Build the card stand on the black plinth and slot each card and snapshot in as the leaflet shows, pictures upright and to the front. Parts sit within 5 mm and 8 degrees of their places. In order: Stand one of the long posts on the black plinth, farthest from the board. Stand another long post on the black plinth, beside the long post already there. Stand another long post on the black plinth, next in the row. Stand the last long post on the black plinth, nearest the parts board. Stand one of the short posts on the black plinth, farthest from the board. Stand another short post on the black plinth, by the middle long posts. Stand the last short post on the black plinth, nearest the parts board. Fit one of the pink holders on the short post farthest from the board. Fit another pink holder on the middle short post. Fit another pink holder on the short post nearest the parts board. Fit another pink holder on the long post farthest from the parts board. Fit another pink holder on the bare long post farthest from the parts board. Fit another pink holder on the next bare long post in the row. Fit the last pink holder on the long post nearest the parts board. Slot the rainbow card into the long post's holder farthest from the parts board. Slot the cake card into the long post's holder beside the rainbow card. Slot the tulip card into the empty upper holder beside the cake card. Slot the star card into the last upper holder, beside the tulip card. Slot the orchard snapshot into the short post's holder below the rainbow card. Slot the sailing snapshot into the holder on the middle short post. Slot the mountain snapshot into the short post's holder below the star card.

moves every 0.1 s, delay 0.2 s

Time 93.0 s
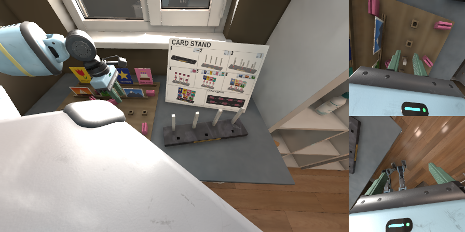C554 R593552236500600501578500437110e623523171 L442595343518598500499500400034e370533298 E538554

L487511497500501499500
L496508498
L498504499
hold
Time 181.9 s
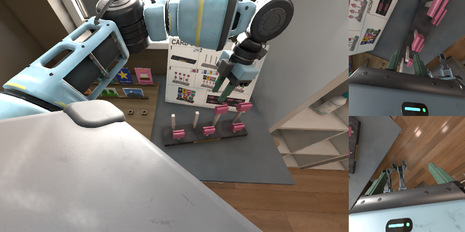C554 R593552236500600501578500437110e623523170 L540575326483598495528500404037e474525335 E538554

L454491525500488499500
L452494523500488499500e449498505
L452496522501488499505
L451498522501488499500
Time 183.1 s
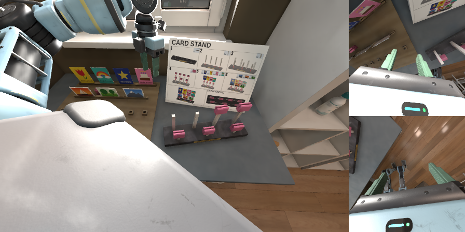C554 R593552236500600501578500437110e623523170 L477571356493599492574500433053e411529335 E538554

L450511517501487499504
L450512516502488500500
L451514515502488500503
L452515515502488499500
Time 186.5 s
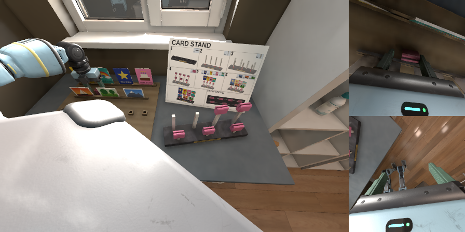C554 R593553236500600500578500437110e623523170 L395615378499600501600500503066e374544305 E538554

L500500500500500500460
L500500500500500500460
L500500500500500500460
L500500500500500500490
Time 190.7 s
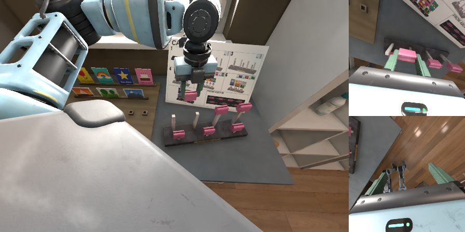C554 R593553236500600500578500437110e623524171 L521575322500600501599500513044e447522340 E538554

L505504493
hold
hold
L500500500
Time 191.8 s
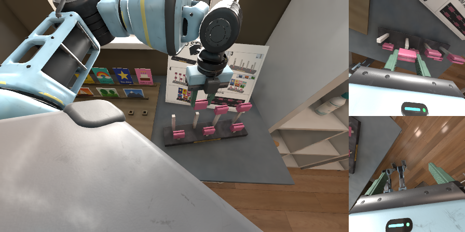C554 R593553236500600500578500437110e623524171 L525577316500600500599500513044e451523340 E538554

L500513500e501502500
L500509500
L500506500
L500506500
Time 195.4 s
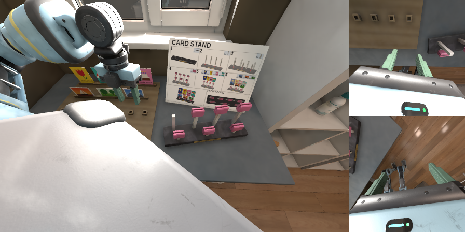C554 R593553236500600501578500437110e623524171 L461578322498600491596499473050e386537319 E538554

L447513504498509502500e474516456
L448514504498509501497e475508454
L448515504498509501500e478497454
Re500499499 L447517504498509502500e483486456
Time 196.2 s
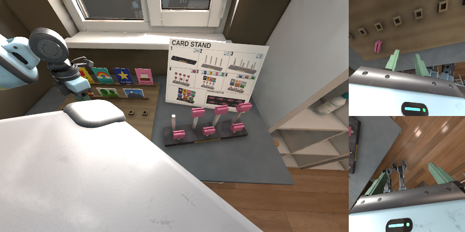C554 R593553236500600500578500437110e623523171 L414591325492599486585499447040e362540280 E538554

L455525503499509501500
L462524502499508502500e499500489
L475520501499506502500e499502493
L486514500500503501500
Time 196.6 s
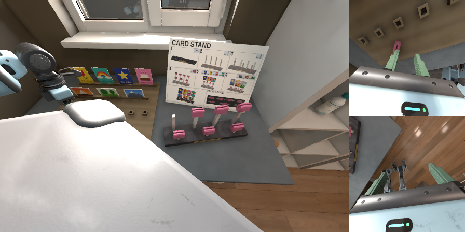C554 R593553236500600500578500437110e623523171 L393601327488598485577499436040e361537269 E538554

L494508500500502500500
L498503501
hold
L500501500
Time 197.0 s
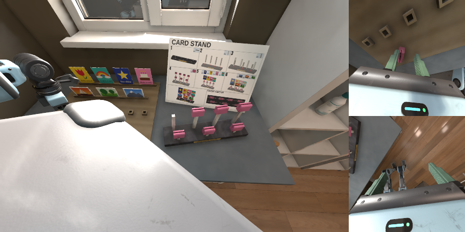C554 R593552236500600500578500437110e623523171 L385607327486598485573500431040e360537267 E538554

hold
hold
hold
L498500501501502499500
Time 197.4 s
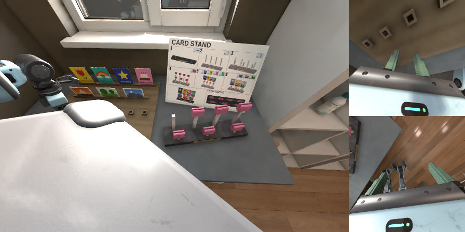C554 R593552236500600500578500437110e623523171 L385607328486598485573500431040e360537267 E538554

L496500503502505498500
L494500506504509497500
L492499508505513495500
L491499510505515494500
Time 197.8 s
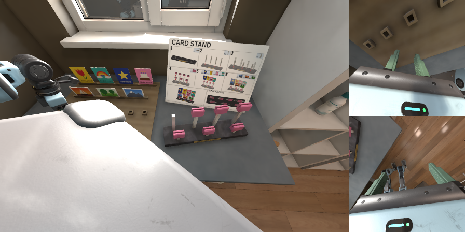C554 R593552236500600500578500437110e623523171 L384607328487598487570500429040e360537266 E538554

L490499511505516493500e499507489
L490499510505516492500e499508489
L489499509505516492504e500508492
L489499508504517492500
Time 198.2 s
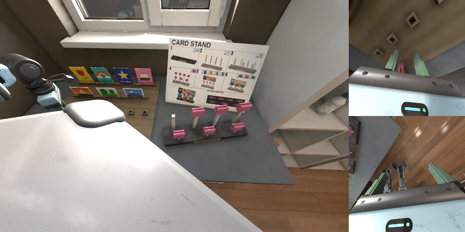C554 R593553236500600500578500437110e623523171 L380607333495600497550500414040e360540261 E538554

L489498507504517492504
L489498506503517492500
L488498504503517491504
L488498502502516491500
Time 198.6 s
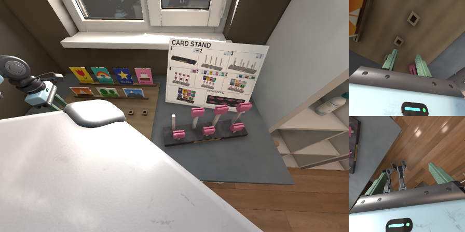C554 R593553236500600500578500437110e623523171 L376606336506600502530500405049e360542259 E538554

L487498500501516491504e500508503
Re500500500 L488498498501517491500e500509504
L488499497501517491504e501508504
Re500502501 L488499494500517492500
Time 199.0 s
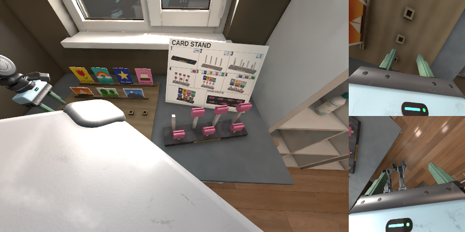C554 R593553236500600501578500437110e623524171 L370606337520598501506500400057e360546260 E538554

L488497493499517492504
L489498491498517491500
L490500490498516491500
L490499488497516492500
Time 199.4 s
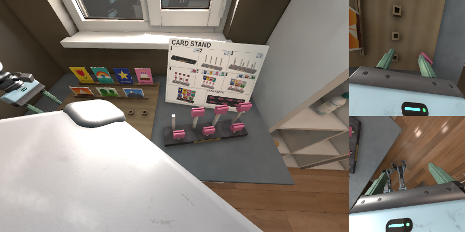C554 R593552236501600501578500437110e623523171 L365605335532595494480500402065e360546262 E538554

L491499487497517492500
L492500486497517492500e501488512
L493501485496516493500e500482516
L495502486495515494500e501490515
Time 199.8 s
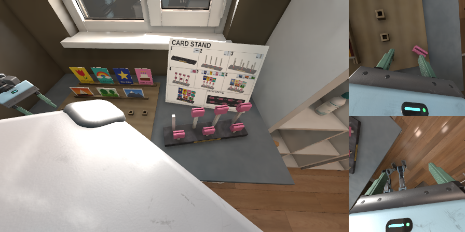C554 R593553236500600500578500437110e623523171 L360604329542588479453501412065e360545268 E538554

L497504488496514494500e502498510
L499505490497510496500
L501503494498506498500
L501501497499504499500
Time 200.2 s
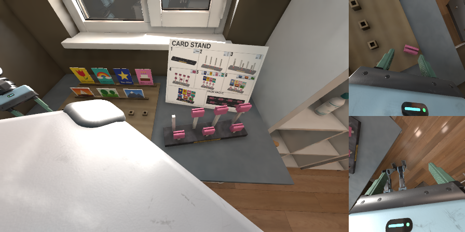C554 R593553236500600500578500437110e623523171 L358606324544583465437500423065e361543273 E538554

hold
hold
Le500494503
hold
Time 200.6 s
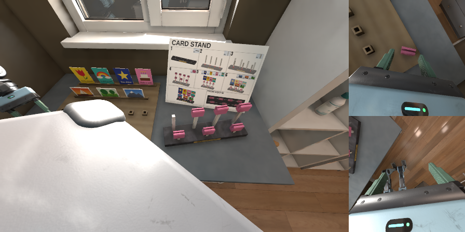C554 R593553236500600500578500437110e623523171 L358606322543581460432500427065e361543274 E538554

hold
hold
L499503498500499500500
L498505496500498500500
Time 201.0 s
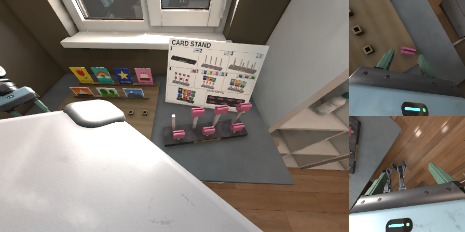C554 R593553236500600500578500437110e623523171 L358606322543581460432500427065e361541274 E538554

L500506496500498500500
L503507497
L505510496
L507512494
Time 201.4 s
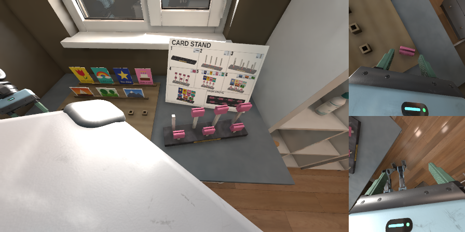C554 R593553236500600500578500437110e623523171 L358608321544581461433500425065e361541273 E538554

L507512493
L506510495
L504508497
L502505498
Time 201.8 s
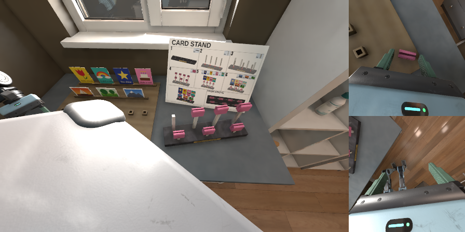C554 R593553236500600500578500437110e623523171 L361613318544581461433500425065e361542271 E538554

hold
hold
L500500500499500500460
L500500500499500500460
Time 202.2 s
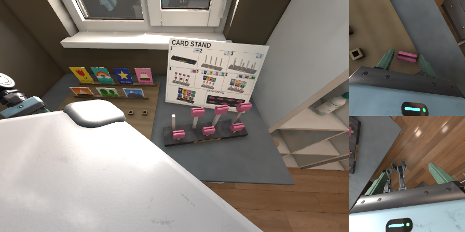C554 R593553236500600500578500437110e623523171 L362615317544581461433500425065e361543270 E538554

L500500500500500500460
L500500500500500500460
L500500500500500500490
L500500500500500500490
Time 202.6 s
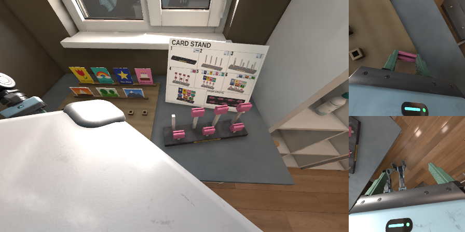C554 R593553236500600500578500437110e623523171 L362615317544581461433500425044e361543270 E538554

L500500500500500500490
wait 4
L500493500
L502485500
L508480499500502500500
L518479499500504500500
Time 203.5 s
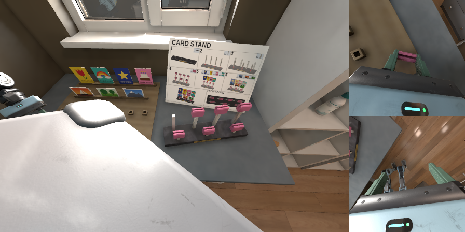C554 R593553236500600500578500437110e623523171 L362613317544581460433499425044e361543270 E538554

L531479499500505500500
L541480498500506500500e500486492
L548482498500507499500e501483498
L550483498500507499500
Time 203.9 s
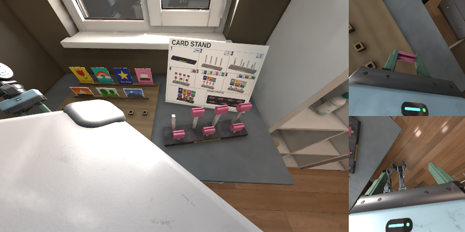C554 R593553236501600500578500437110e623523171 L372604317541581458429499430044e360538267 E538554

L551484499500507499500
L552485499499507499500
L552486499499507500500
L552486499500508500500e502504519
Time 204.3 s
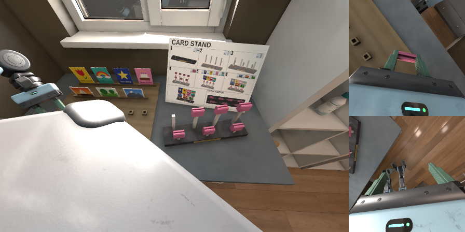C554 R593552236500600500578500437110e623523171 L394597316536581454422500438044e360533266 E538554

L551487499500508499500
L551487499500507499500
L551487499500507500500
L552487499500507500500
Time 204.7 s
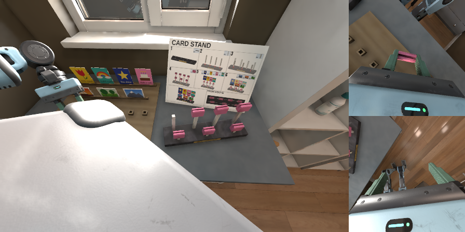C554 R593553236501600500578500437110e623523171 L417591315531581450415500448044e362534274 E538554

L552488499500507499500
L552488499500507499500
L551487498500507500500
L551488498500507500500
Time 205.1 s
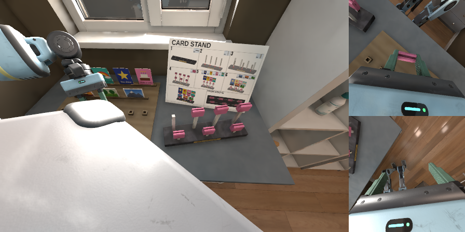C554 R593553236500600500578500437110e623523171 L439586314525581447410500457044e366535290 E538554

L552488499499507499500
L552488499499507499500
L551489499500507500500
L551490499501507500500e546506542
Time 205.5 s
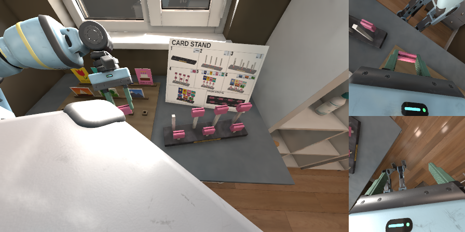C554 R593553236501600500578500437110e623523171 L465580313518580444405500469044e382540316 E538554

L552490499500507500500e552502539
L552490499500507500500
L548492499500507499500
L543495499500506499500
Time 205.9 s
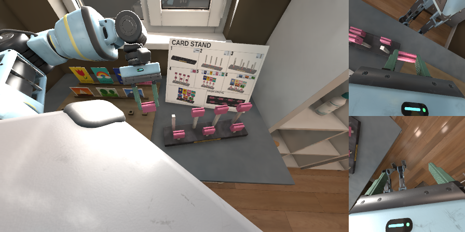C554 R593552236500600500578500437110e623523171 L487575312511581442402499480044e405541333 E538554

L531500500500504499500
L518504500500502500500
L508504500500501500500
L503502500
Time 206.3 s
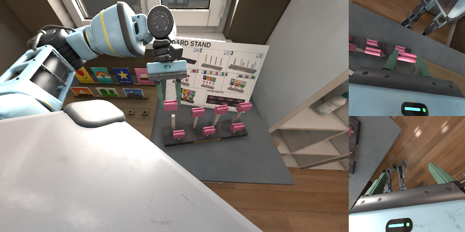C554 R593552236500600500578500437110e623523171 L501574312508581441401500486044e419542339 E538554

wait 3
L500500500
hold
hold
L500507500500499499500
L500514500499498499500
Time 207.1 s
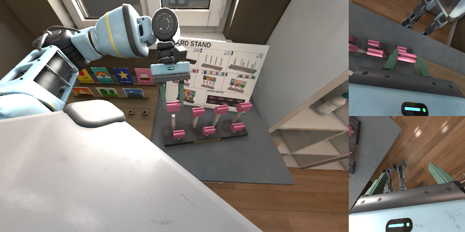C554 R593552236500600500578500437110e623523171 L502575312508581441401500487044e422543340 E538554

L500517501
L500516501499499500500
L500513500
L500510500e497501499
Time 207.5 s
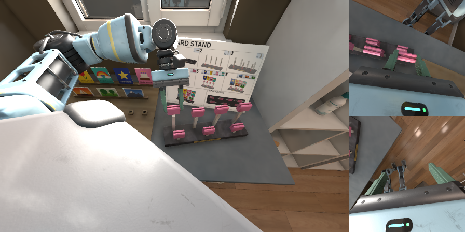C554 R593552236500600500578500437110e623523171 L502581312510580440401501485044e420545339 E538554

L500507500e500497500
L500506500e500499500
L500506500e500502500
L500505500e500502500
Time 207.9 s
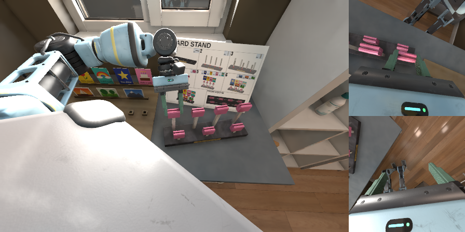C554 R593553236500600500578500437110e623523171 L502585312510580440401500485044e420546339 E538554

L500505500e500502500
L500504500e498503499
hold
hold
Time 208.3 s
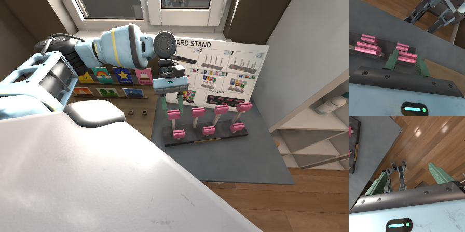C554 R593553236500600501578500437110e623523171 L502588312510580440401501485044e420547339 E538554

hold
hold
L500502500500500500516
hold
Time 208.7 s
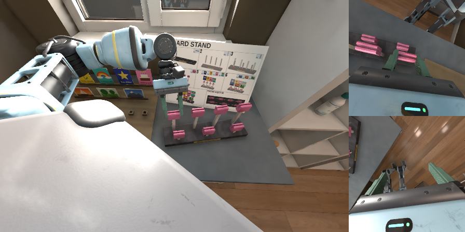C554 R593553236500600500578500437110e623523171 L502588312510580440401501484044e420548339 E538554

hold
hold
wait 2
L499493504
L498487509
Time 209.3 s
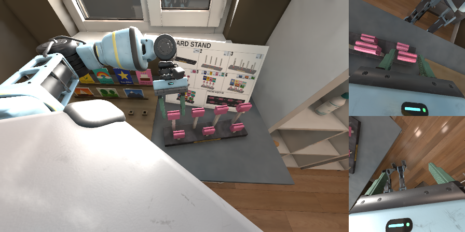C554 R593553236500600500578500437110e623523171 L502589312510580440401501485060e420548339 E538554

L497482514501499500500
L494481518502497501500
L485484523503492501500
L475489527505488501500
